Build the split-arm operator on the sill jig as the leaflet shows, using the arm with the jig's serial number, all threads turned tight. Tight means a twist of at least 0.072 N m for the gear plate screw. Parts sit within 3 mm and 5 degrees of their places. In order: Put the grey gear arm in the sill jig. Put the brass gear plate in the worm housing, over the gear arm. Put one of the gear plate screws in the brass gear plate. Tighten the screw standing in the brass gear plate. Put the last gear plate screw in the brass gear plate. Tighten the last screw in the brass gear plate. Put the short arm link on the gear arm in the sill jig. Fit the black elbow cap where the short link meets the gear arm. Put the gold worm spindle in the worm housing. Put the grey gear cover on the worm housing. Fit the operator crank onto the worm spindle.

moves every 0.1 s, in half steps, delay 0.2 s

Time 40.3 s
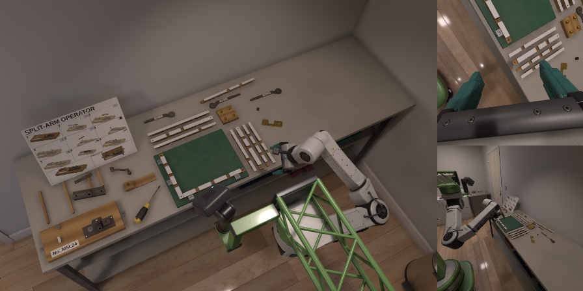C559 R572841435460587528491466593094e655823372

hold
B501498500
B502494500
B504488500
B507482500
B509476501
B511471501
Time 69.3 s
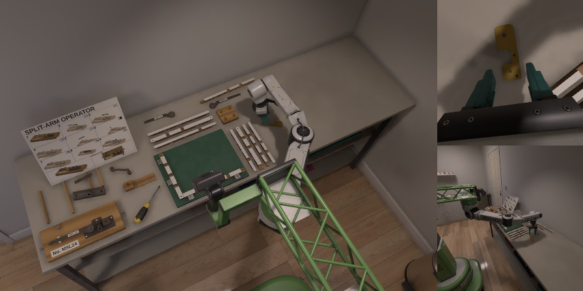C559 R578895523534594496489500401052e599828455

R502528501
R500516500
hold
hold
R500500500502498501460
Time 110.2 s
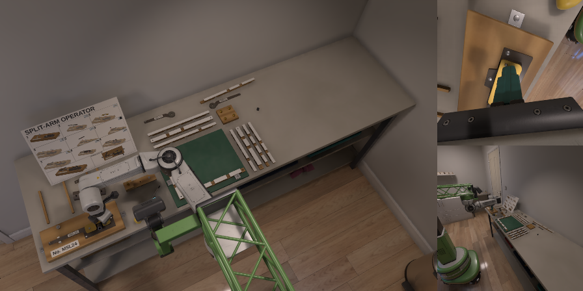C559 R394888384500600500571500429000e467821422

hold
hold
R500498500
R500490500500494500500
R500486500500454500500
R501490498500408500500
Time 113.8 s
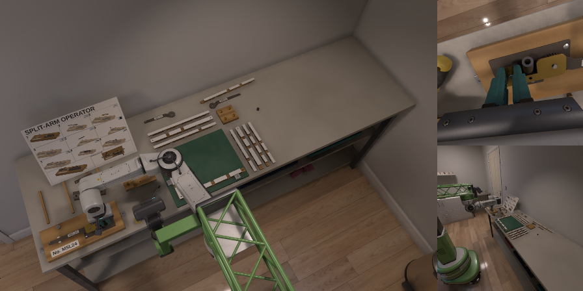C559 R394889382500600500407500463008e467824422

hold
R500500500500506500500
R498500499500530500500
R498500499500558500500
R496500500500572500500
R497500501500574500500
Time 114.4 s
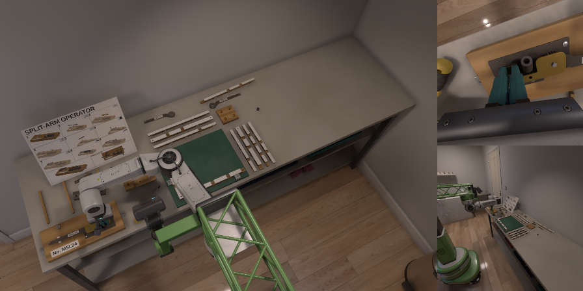C559 R394889382500600500401500484007e466823421

R497500501500574500500
R497500501500574500500
R496500503500574500500
R496500503502574501500
R496500503502576501500
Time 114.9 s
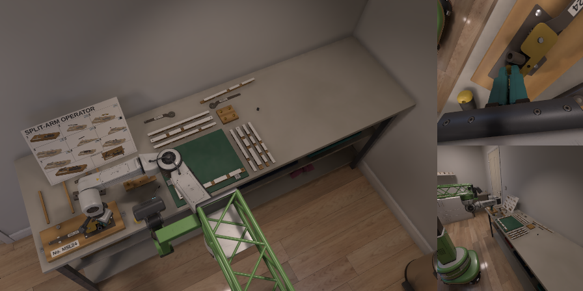C559 R393889382500600499410500543007e466823421

R496500503500570500500
R497500501500544500500
R499500502500518500500
hold
hold
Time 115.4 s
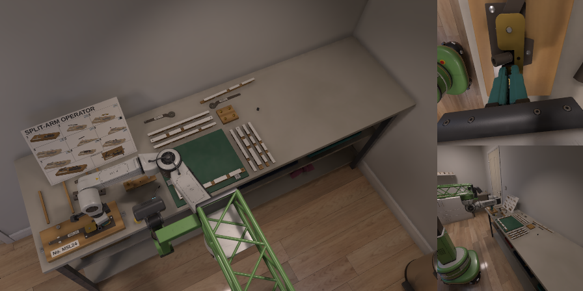C559 R393889383500600500444500583007e466823421

R500500500500500500510
R500500500500500500508
hold
hold
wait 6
R500496500
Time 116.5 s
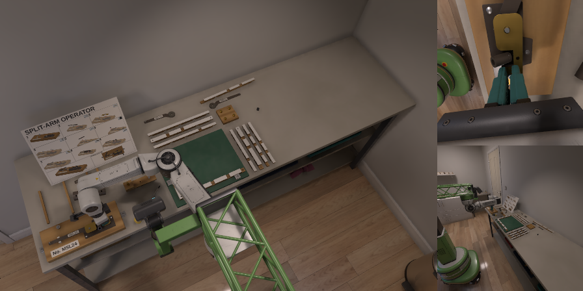C559 R393889383500600500445500583015e466823421

R500476500
R500454500
R501444498
R501450498
R500470500
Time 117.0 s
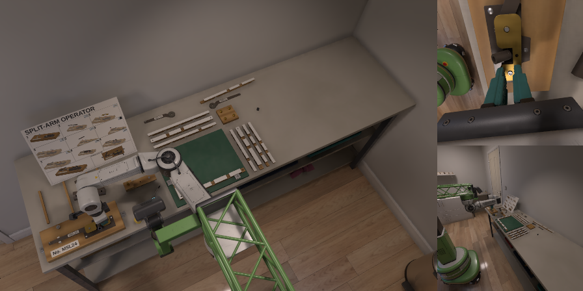C559 R392883383500600500445500583015e466819421

hold
hold
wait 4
R501502498
hold
R500500500
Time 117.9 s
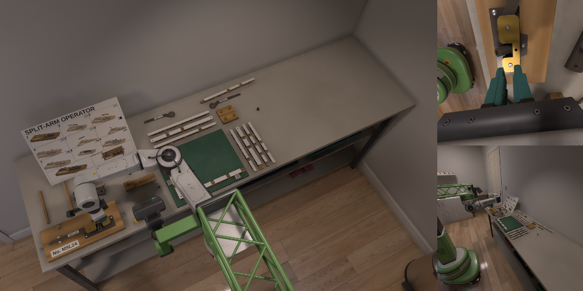C559 R393878383500600500445500583015e466817421

hold
R501498503502498501505
R512500517502486501500
R525500535500472500500
R539500553498460499500
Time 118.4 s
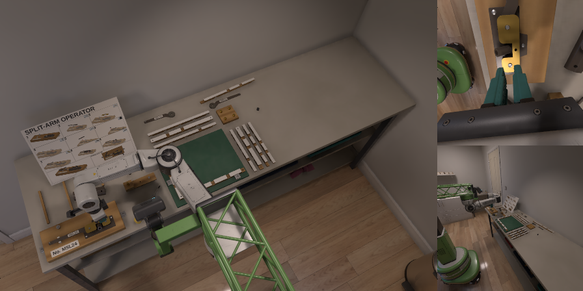C559 R394878385500600501439500579015e467817422

R546500565500450500500
R549502572500446500500
R549502572500446500500e564510529
R549502572500446500500
R549502572500444500500
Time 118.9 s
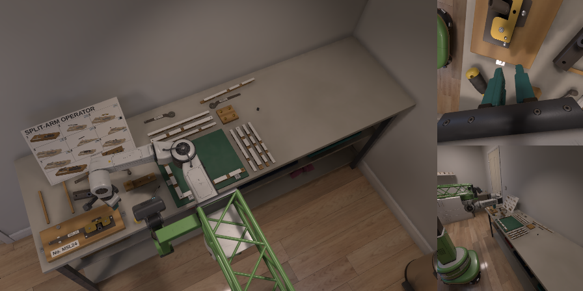C559 R405879401500600500413500549020e482818430

R549502572500444500500
R549502572501444498500
R549502572501446498500
R549502572500446500500
R548510573500448500500
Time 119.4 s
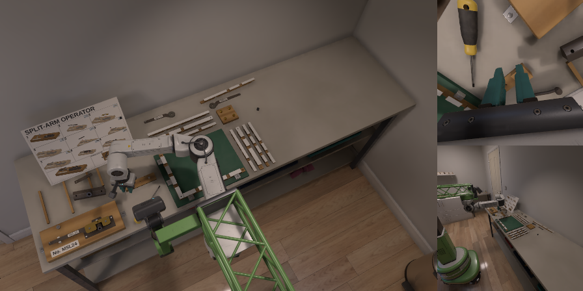C559 R419879422500600500400500496020e499819435

R548518573500450500500
R546532565500460500500
R541540556500470500500
R531542545502480501500
R521534533502488501500
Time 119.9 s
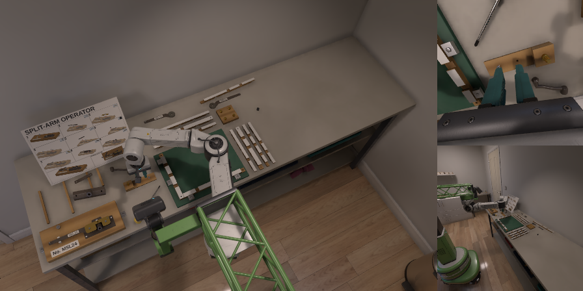C559 R430886438500600500408500462020e513823437

R512520517
hold
R500500500
hold
R500502500
R500514500
R499528497
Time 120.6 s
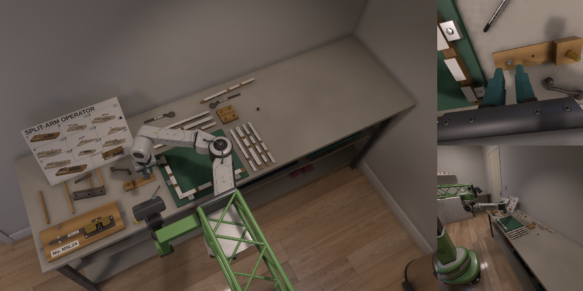C559 R433891442500600500410500457020e515825437

R499532497
R501528498
R500516500
hold
hold
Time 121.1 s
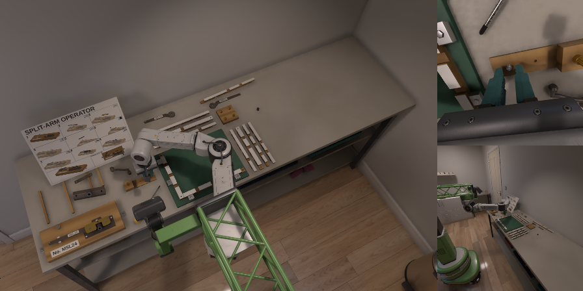C559 R433898442500600500410500457020e515829437

hold
hold
R500500500498498499480
hold
R500500500500500500500
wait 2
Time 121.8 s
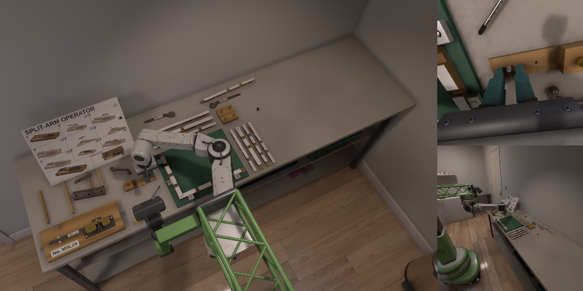C559 R433898442500600500410500456020e515829437

hold
R501498498
hold
R500494500
R500470500
R498442499
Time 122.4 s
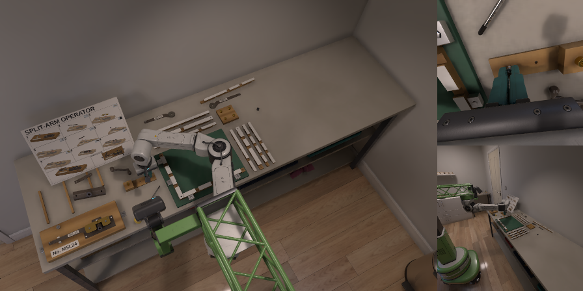C559 R433897442500600500410500456008e515829437

R495420493501496498500
R486414479501492498500
R462434454500482500500
R441462430500472500500
R430486416500466500500e424500491
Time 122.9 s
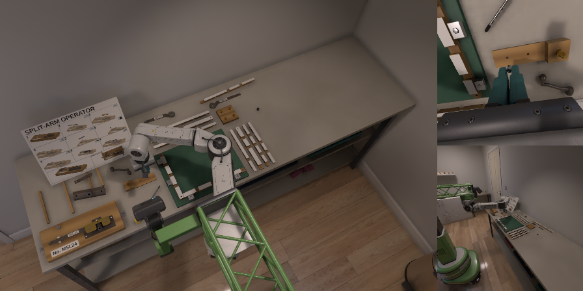C559 R431880439500600501412500453008e512818437

R428494415500464500500
R428500415500464500500
R427498414500464500500
R427498414499464502500
R428498415499464502500
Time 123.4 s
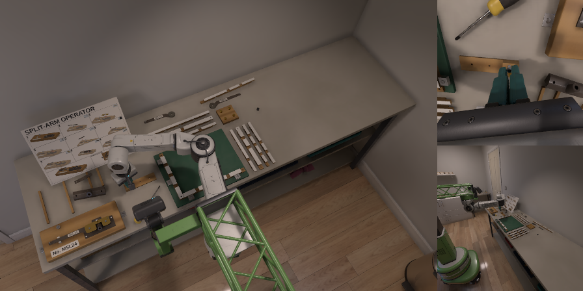C559 R410877415500600501433501425008e491818433

R429502413500464500500
R428506415500466500500
R434514422500472500500
R443522431500478500500
R453526443499484502500
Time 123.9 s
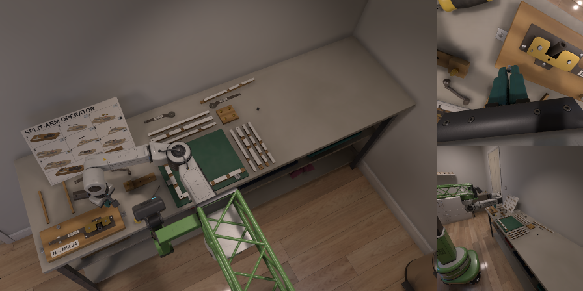C559 R391879393501600500459500409008e468819422

R464526455499490502500
R480516477
hold
hold
hold
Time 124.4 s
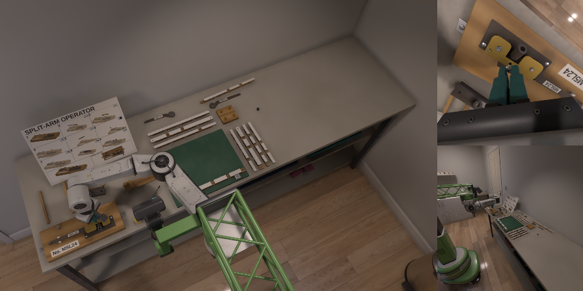C559 R383884384500600500467500406008e459822416

R501508498
R501514498
R501516498
R500512500
R500512500
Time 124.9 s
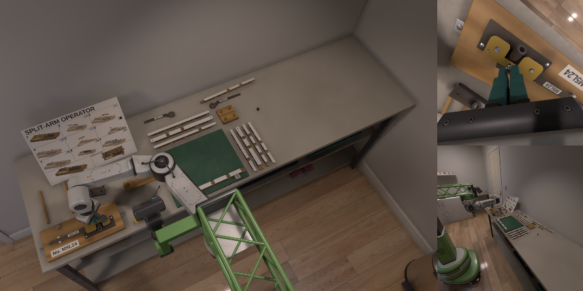C559 R384886384500600500467500406008e459823416

R500512500
R500508500
hold
hold
R501502503500542500500
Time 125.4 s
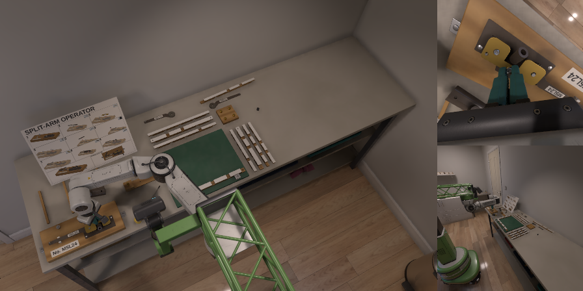C559 R384888384500600500467500406008e459824416

R503502504500586500500
R504502504500604500500
R504502504500606500500e503506504
R507502504500606500500
R508502502502608501500
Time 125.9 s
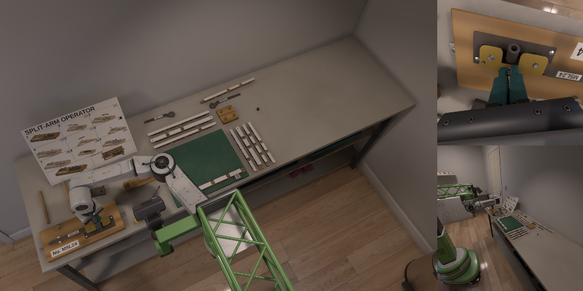C559 R384888385500600500415500447007e460824417

R506502501502608501500
R507502499500598500510
R504502500500562500507
R503502499500524500500
hold
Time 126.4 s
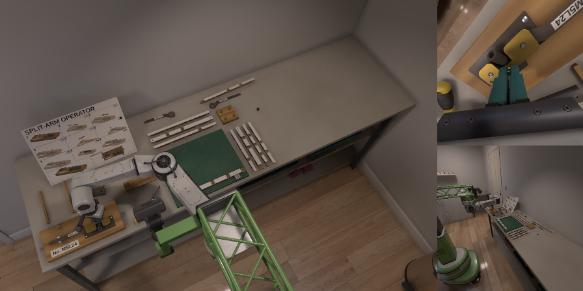C559 R386888385500600500404500528007e461824418

hold
R500500500500500500500
hold
R500490500
R499484497500492500500
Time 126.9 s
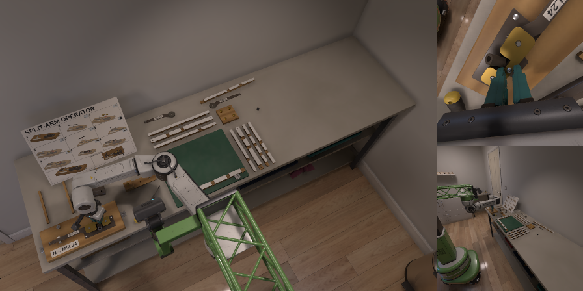C559 R386889385500600500405500530014e462824418

R497486496500452500500
R496496494500408500486
R497500492500384500500
R498500490500382500500
R501500494500390500500
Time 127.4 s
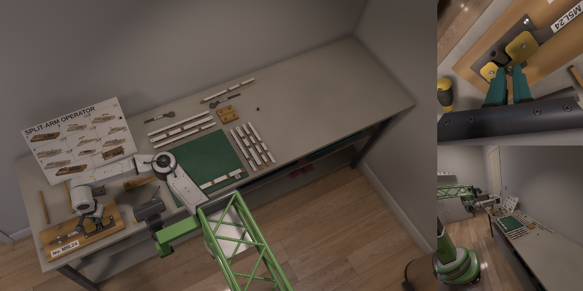C559 R385887384500600500401500486014e461823417

R502500496500398500500
R500500500500402500500
R500500500500404500500
R500500500500404500500
R502500501500410500500
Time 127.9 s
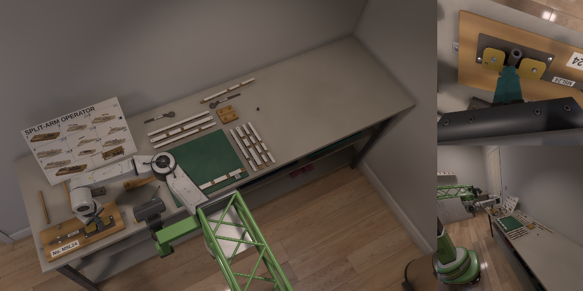C559 R385887383500600500456500410000e460823417

R500500500500442500500
hold
R500506500500496500500
R502512501500508500500
R500510500500550500500
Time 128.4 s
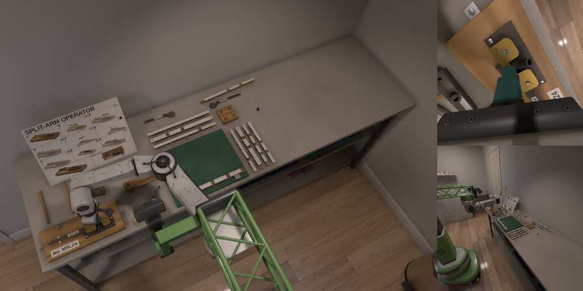C559 R385887383500600500506500400000e461824417

R500508500501594498500
R500508500501618498500
R500508500500624500500
R503508499500624500500
R503508499500624500500
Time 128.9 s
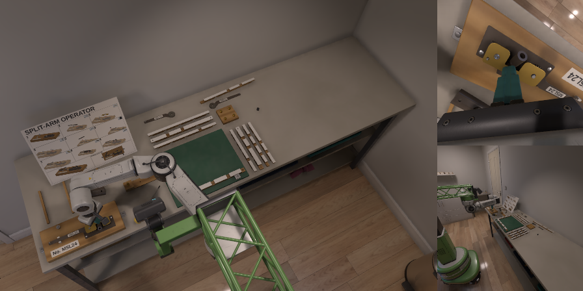C559 R385888383500600500443500418000e460823417

R501508498500622500500
R501508498500622500500
R501508498500624500500
R501508498500624500500
R501508498500624500500
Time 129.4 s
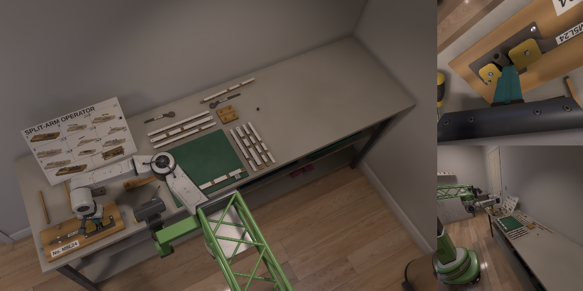C559 R385888383500600500401500514000e460822417

R501508498500624500500
R501508498500624500500
R501508498500622500500
R501508498500622500500
R501508498500624500500
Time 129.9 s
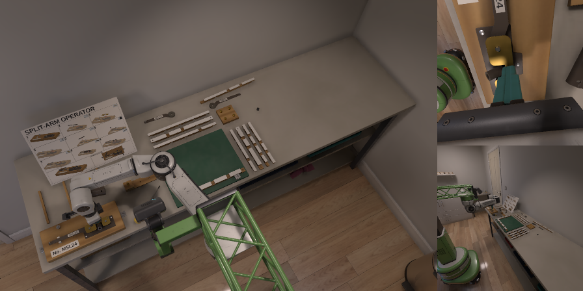C559 R385888383500600500469500595000e460821417

R499508497500624500500
R499508497500624500500
R499508497500624500500
R500508500500624500500
R500508500500624500500
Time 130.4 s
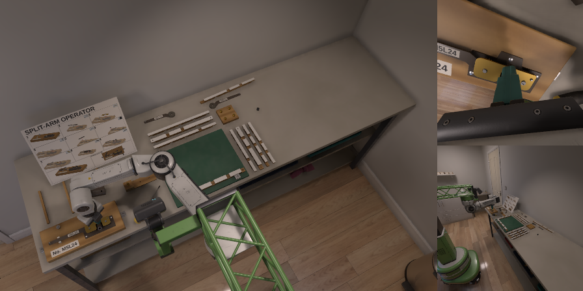C559 R386888383500600500571499571000e460820417

R500508500500624500500
R500508500502622501500
R500508500502622501500
R500508500500624500500
R500508500500616500500
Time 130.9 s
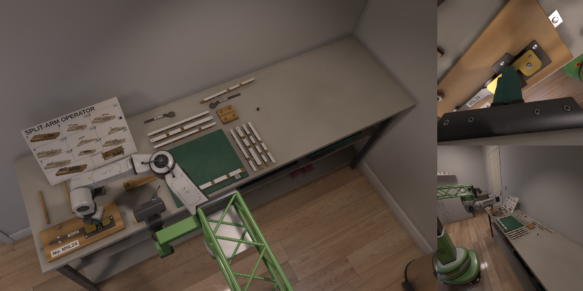C559 R385888383500600500595500469000e460818416

R500508500500574500500
R500508500500530500500
hold
hold
R500502500
